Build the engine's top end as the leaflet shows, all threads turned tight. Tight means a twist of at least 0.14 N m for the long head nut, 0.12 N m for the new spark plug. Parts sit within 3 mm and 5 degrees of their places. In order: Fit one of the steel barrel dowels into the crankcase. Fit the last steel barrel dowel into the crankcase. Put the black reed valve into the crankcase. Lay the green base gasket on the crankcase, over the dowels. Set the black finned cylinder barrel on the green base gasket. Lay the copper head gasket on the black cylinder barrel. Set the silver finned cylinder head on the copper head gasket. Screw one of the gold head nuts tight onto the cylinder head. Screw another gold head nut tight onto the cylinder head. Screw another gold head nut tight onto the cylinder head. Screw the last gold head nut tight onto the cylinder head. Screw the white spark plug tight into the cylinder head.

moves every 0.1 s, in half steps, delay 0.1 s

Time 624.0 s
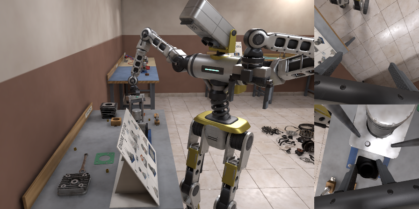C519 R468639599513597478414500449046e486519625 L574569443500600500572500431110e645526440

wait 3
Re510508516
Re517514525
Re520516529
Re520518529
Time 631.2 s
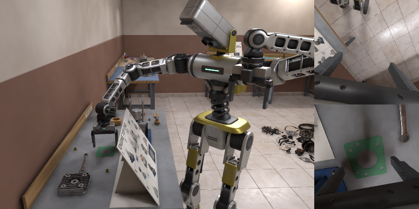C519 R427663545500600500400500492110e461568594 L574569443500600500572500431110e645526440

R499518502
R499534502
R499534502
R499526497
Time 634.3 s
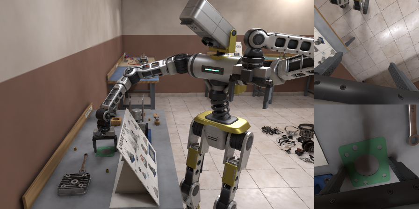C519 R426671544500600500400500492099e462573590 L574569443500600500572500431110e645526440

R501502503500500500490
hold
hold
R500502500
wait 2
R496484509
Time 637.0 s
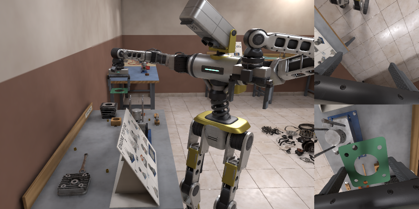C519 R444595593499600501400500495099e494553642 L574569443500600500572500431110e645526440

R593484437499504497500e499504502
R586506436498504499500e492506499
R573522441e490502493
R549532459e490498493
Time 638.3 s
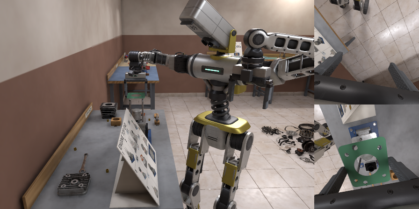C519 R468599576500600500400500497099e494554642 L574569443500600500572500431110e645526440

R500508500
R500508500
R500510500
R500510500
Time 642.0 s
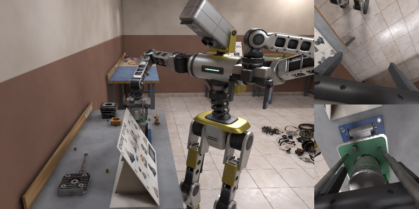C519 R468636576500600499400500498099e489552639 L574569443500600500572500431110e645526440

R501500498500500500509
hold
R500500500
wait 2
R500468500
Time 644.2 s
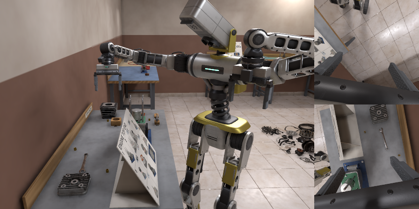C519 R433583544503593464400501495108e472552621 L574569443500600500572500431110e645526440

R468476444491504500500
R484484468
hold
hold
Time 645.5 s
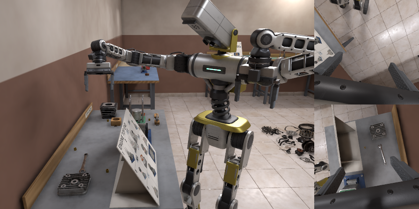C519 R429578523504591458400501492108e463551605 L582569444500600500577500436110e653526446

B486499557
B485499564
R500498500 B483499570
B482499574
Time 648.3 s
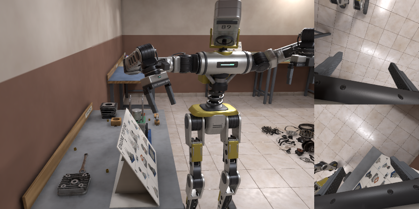C519 R500578465533591474437501422108e466551546 L663569520500600500599500511110e711525573

B463503427
L502500499 B465503431
B469502437
R501500497 B474501447
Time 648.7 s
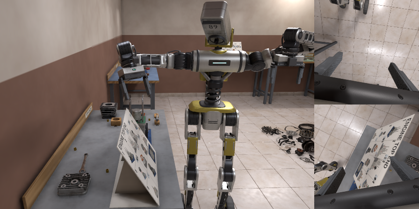C519 R475578503527591467422501437108e458551589 L645569521500600500599500489110e704525562

B480501459
B487500474
R502500496 B494500488
R504502495 L502500499 B500500491
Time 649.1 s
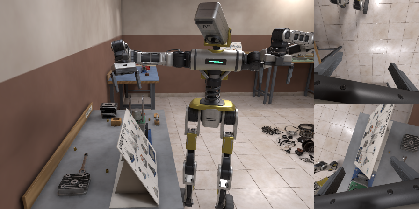C519 R463578527523590464415501448108e458551615 L635569524500600500597500477110e698525557

R502502496 L502500499 B504500482
B506500466
R497500502 L497500500 B508500452
R495500504 B510499440
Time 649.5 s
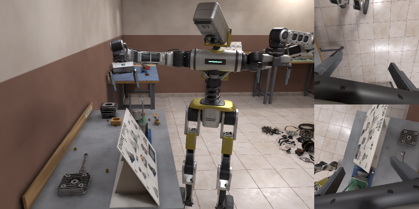C519 R459578532521591463412501453108e457551621 L630569520500600500596500471110e694526550

B512499432
B512499427
L497500500 B512499426
B512499428
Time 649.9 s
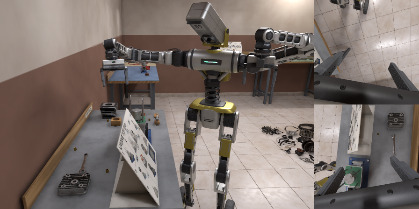C519 R442578555513591460404501471108e459551642 L608569510500600500588500453110e677525527

L500500500 B511499433
B510500440
B508500451
B506500464
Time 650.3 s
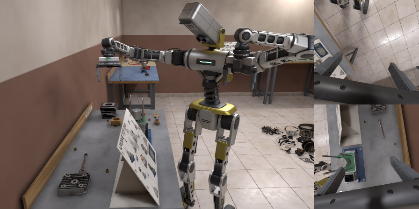C519 R430578581505591458400501490108e464551663 L584569504500600500577500437110e655525506

R501500498 L502500501 B503500480
R501500498
R502498496 L504500500
hold
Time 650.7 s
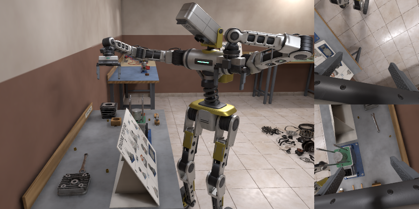C519 R428578591502591458400501497108e467551670 L575569503500600500573500431110e646525500

hold
hold
R494520528509518500500
R485540557518536499500
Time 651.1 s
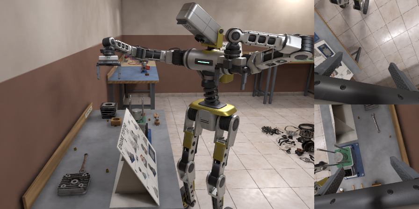C519 R428578590502591458400501497108e467551670 L576569503500600500573500431110e647526500

R478554580526550496500
R474560589529556494500
R473562591529558489500
R473562591528558487460
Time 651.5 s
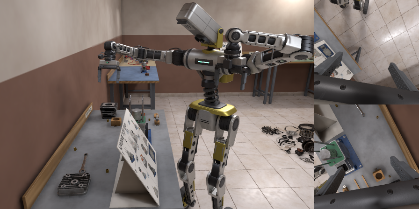C519 R424588605493596475405501530108e470552676 L576569503500600500573500431110e647526500

R472560589526558486460
R472560589522556486460
R473560587517554486460
R473558587513552486462
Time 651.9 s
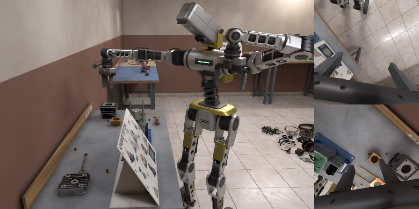C519 R418602625497600496426501567057e471553677 L576569503500600500573500431110e647526500

R474558585509550489500
R475558583506546492500
R478558582503542495500
R479558583501540498500
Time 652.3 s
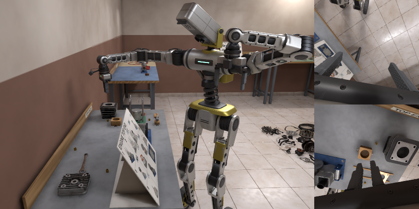C519 R413614643506600502456500590019e471555678 L576569503500600500573500431110e647526500

R482558586501536503500
R484558587500532504500
R487556586499528506500
R489556585499524506500
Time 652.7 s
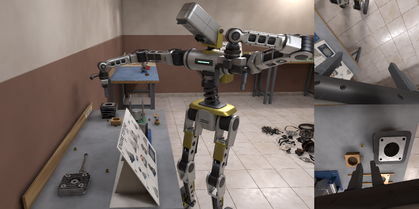C519 R409627661506600501481500598019e473557680 L576569503500600500573500431110e647526500

R494552579500520509500
R500546568500514509500
R501538547500508504500
R500532524
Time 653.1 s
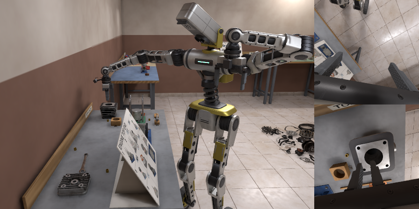C519 R407638678501600500496500600019e474558682 L576569503500600500573500431110e647526500

R499520506
hold
hold
hold
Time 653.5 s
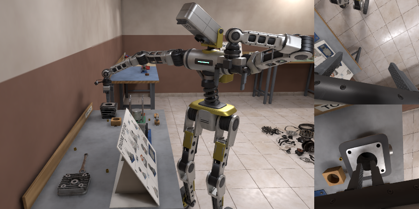C519 R407642681501600500498500600019e474559681 L576569503500600500573500431110e647526500

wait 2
R502524501499500502500
R502546501
R500548500
R500536500
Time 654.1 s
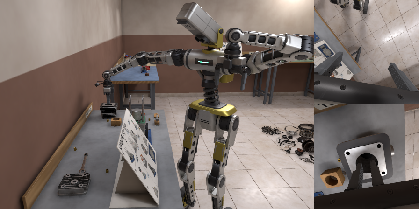C519 R408647681500600500498500600019e473561680 L576569503500600500573500431110e647526500

R500528500
R500522500
hold
R500504500502500501515
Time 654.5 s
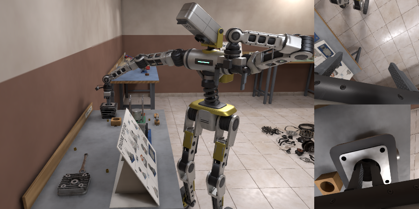C519 R408653681500600500498500600019e471565676 L576569503500600500573500431110e647526500

hold
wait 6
R499498497
hold
hold
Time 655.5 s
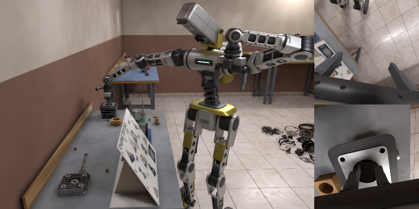C519 R408654681500600500498500600031e472565676 L576569503500600500573500431110e647526500

R499484497500500500506
R499470497
R499458497499496502500
R498448499499488502500
R497446483500478500500
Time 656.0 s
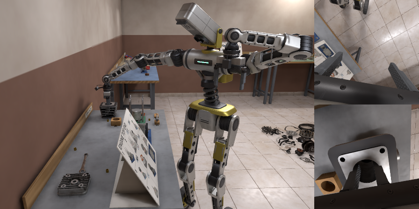C519 R407651680500600500496500600031e472563678 L575569503501600500573499431110e647526500

R491446467500470500500
R492442450500464500500
R494436442500462500500
R494430436500462500500
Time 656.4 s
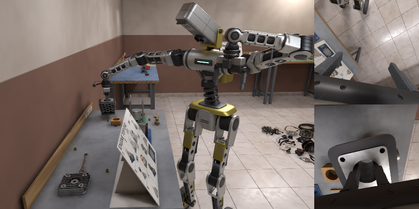C519 R406643674501600501475500597031e473560680 L575569503500600500573499431110e647526500

R495428434500462500500
R499430431500462500500
R501432430500462500500
R505432432500462500500
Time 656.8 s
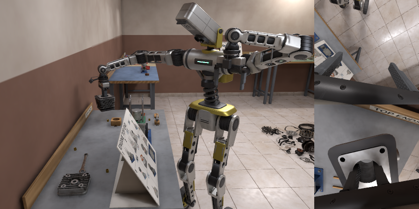C519 R405630661501600502449499586031e472558679 L575569503500600500573499431110e647526500

R507432433498462499500e492486490
R509434432498462499500e490484489
R511436433500462500500
R512436435500460500500
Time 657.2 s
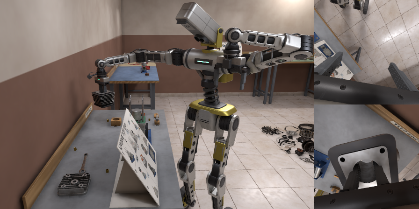C519 R406619647501600502427500568031e470555676 L575569503500600500573500431110e647525500

R514436436499460502500
R516440437499462502500
R520442439500462500500
R521444439500462500500
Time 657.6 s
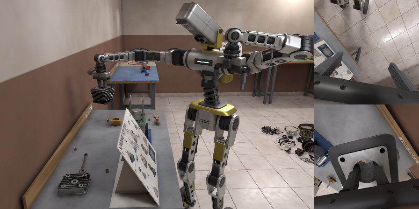C519 R408608634501600503410499544031e468554673 L576569503500600500573500431110e647526500

R522444442500462500500
R523446445499462502500
R525448446499462502500
R529452447500462500500
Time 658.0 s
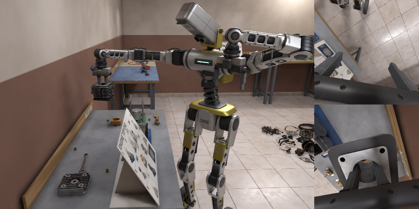C519 R413599621500600503401500516031e466553668 L576569503500600500573500431110e647526500

R531452448500462500500
R532454449499462502500
R533456451499462502500
R535458452500462500500
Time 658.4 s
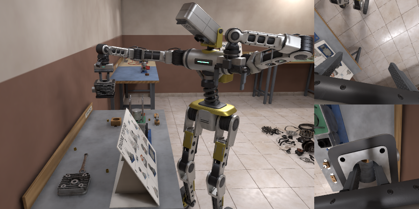C519 R418592610499600503401499488031e464551663 L576569503500600500573500431110e647526500

R537458453500462500500
R538462456500462500500e496480480
R539464458499462502500e497482483
R541464459499462502500
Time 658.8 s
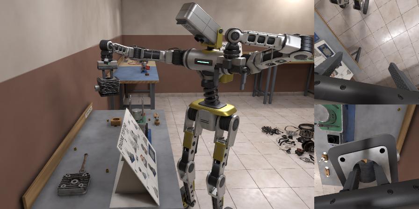C519 R426586601499600503408500460031e463549659 L576569503500600500573500431110e647526500

R545466459498460499500
R544468461498462499500
R545472464500462500500
R546472466500462500500
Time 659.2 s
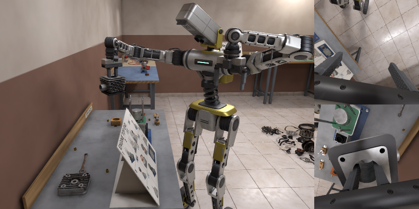C519 R434582592498600502424500436031e462547655 L576569503500600500573500431110e647526500

R550474468500462500500
R551478471498462499500
R553480471498462499500
R555482472498462499500
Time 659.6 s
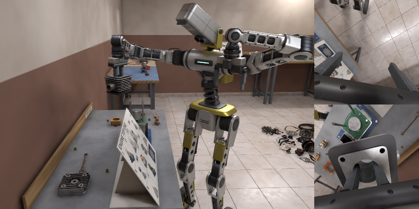C519 R444579585498600501445500416031e461546651 L576569503500600500573500431110e647526500

R556484475500462500500
R557488478500462500500
R558490480499462497500
R555492481499464497500
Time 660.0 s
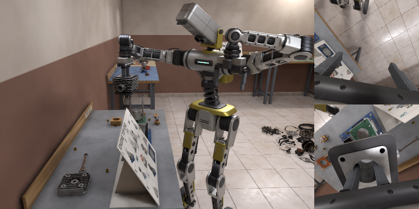C519 R455578580499600500471500404031e461546648 L576569503500600500573500431110e647526500

R550492483500468500500e499490484
R539492487500472500500e501482489
R531492490500478500500e502478496
R518500495500486500500
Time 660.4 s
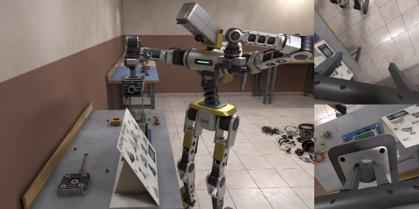C519 R466579576500600500495500400031e461545645 L576569503500600500573500431110e647526500

R510504498
R503502499
R502492501
hold
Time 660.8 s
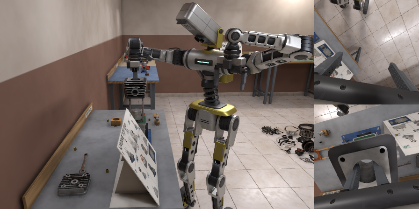C519 R468582575500600500502500400031e461544645 L576569503500600500573500431110e647526500

hold
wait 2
R504490502
R507492503498498499500
R507494503
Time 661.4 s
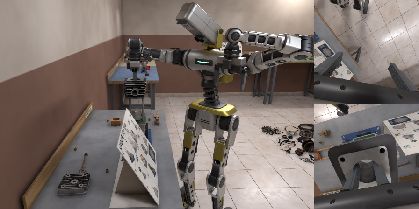C519 R468582575500600500502500400031e461545645 L576569503500600500573500431110e647526500

R505496503
R502498501
R502500501
R502498501
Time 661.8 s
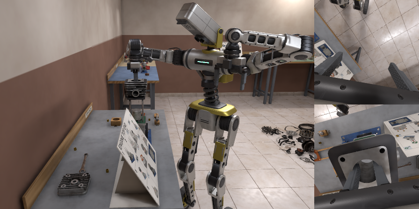C519 R468584576500600499502499400031e461545646 L576569503500600500573500431110e647526500

hold
hold
hold
R503494499
R503506499
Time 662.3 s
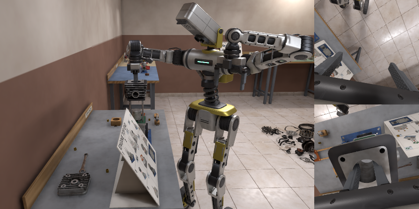C519 R468585576500600499502499400031e461546646 L576569503500600500573500431110e647526500

R504520502
R504528502
R502538501
R503546499
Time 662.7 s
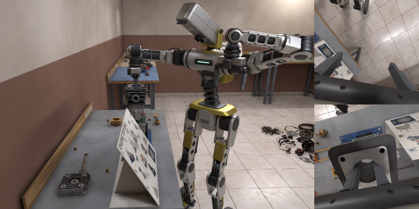C519 R468592576500600499502499400031e460548647 L576569503500600500573500431110e647526500

R503550499
R503550499
R502546501
R502540501
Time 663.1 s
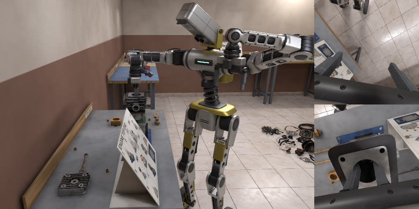C519 R468605576500600499502499400031e460553648 L576569503500600500573500431110e647526500

R503532499
R503520499
R503508499e499494502
R503500499e500494500
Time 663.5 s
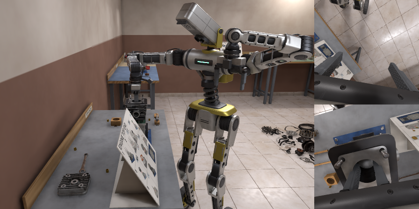C519 R468614576501600499502499400031e460557648 L576569503500600500573500431110e647526500

R503492499e500498500
Re500498500
hold
hold
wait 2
